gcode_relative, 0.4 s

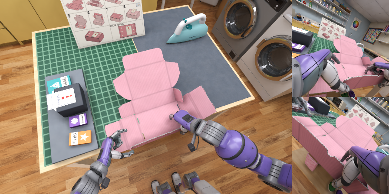R 348 -5 16, 2 1 -100, 96 27 2, 46, tips 15 5 124, 15 88 125, 6 44 70, -10 41 62. L 338 234 60, 8 -85 -52, -99 -3 -11, 53, tips 15 -1 124, 15 -93 125, 6 -44 74, -10 -41 66. Base. Camera 222 236 719, 40 -19 -90, -32 -95 6

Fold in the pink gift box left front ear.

T1 G91 G1 X0.0 Y0.0 Z0.0 A0.0 B0.0 C0.0 S46.3
T1 M100 (thumb) -0.1 0.4 0.5
T1 M100 (index) 0.3 -0.5 0.0
T1 M100 (middle) 0.0 0.0 1.0
T1 M100 (ring) 0.0 -0.3 1.4
T2 G91 G1 X23.7 Y-14.0 Z-2.5 A-0.8 B0.0 C-2.6 S53.0
